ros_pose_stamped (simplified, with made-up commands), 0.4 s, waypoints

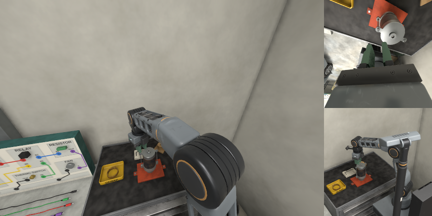R 449 145 236, 0 1 -100, 53 -85 -1, 22. Base. Camera 28 143 673, 86 -23 -46, -25 -97 0
pose: {position: {x: 0.4490, y: 0.1450, z: 0.2365}, orientation: {x: -0.961, y: -0.275, z: 0.000, w: 0.004}}
gripper: {position: 0.0216}
base: {forward: 0.0000, left: 0.0000, turn_left: 0.000}

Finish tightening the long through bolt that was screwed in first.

pose: {position: {x: 0.4229, y: 0.1355, z: 0.2533}, orientation: {x: -0.961, y: -0.275, z: 0.003, w: 0.002}}
gripper: {position: 0.0751}
